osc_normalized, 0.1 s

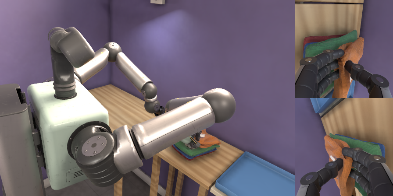R 642 -59 132, 73 5 -68, -68 7 -73, 5, tips 0 -9 143, 23 5 144, 0 14 147, -23 9 145. L 647 90 130, 73 -7 -68, 69 5 73, 5, tips 0 10 142, 23 -9 144, 0 -14 146, -23 -10 145. Base. Camera -103 -667 788, 52 74 -43, 83 -55 6

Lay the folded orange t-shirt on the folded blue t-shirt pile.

[-0.018, 0.000, -0.030, -0.001, -0.011, -0.006, 1.00, 0.000, 0.000, 0.000, 0.000, 0.000, 0.000, 0.000, 0.000, 0.000, 0.000, 0.000, 0.000, -0.020, -0.002, -0.029, -0.004, -0.011, 0.000, 1.00, 0.000, 0.000, 0.000, 0.000, 0.000, 0.000, 0.000, 0.000, 0.000, 0.000, 0.000, 0.000, 0.000, 0.000, 0.000]
